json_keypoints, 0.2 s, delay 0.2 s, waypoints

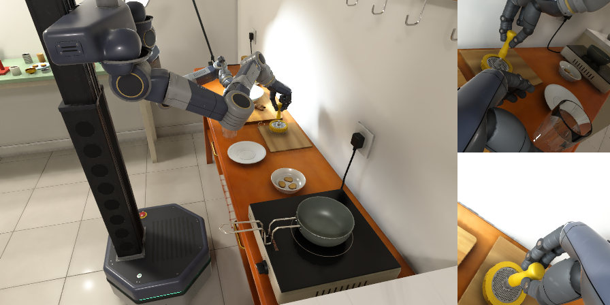R 607 55 117, 3 0 -100, 100 0 3, 5, tips 15 34 124, 24 55 125, 5 54 125, -10 43 56, -22 42 51. L 427 145 114, -42 -81 -40, -89 45 2, 96, tips 15 8 124, 22 -102 125, 4 -103 125, -13 -103 121, -28 -100 104. Base. Camera 196 -991 688, 15 80 -58, 98 -20 -2
{"right": {"points": [603.4, 55.1, 237.0, 594.4, 55.3, 116.7, 619.4, 55.2, 117.5], "thumb": [14.7, 34.2, 124.1], "index": [24.0, 54.8, 125.2], "middle": [5.4, 53.8, 125.0], "ring": [-9.7, 42.9, 56.2], "little": [-21.7, 42.1, 51.2]}, "left": {"points": [477.6, 242.2, 162.3, 375.7, 170.7, 114.9, 479.0, 118.5, 112.8], "thumb": [14.9, 8.5, 124.0], "index": [21.6, -102.0, 124.9], "middle": [3.8, -102.5, 125.0], "ring": [-12.5, -102.8, 121.3], "little": [-28.1, -100.5, 104.4]}, "base": [0.0, 0.0, 0.000]}

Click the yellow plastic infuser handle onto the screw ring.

{"right": {"points": [602.0, 53.0, 236.5, 595.7, 53.2, 116.2, 615.7, 53.2, 116.8], "thumb": [15.6, 44.4, 121.1], "index": [22.2, 47.9, 122.5], "middle": [5.4, 49.0, 122.6], "ring": [-9.9, 42.4, 55.9], "little": [-20.6, 40.8, 52.5]}, "left": {"points": [477.0, 240.8, 161.4, 374.8, 170.0, 113.2, 478.0, 117.3, 111.3], "thumb": [14.5, 8.7, 123.9], "index": [21.5, -102.0, 124.8], "middle": [4.0, -103.2, 124.8], "ring": [-12.5, -102.4, 121.1], "little": [-28.2, -101.6, 104.2]}, "base": [0.0, 0.1, 0.000]}
